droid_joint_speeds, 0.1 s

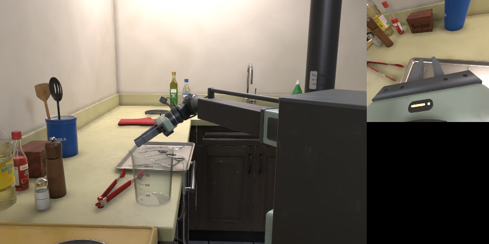R joints -76 325 56 -77 -81, 62 924 86, -74 40 -54, 48 88 0, 26. Torso joints 635. Camera -654 -128 410, 66 73 -19, 74 -67 0

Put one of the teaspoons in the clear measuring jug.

[0.15, 0.010, -0.08, 0.54, 0.31, 0.77, 0.000]
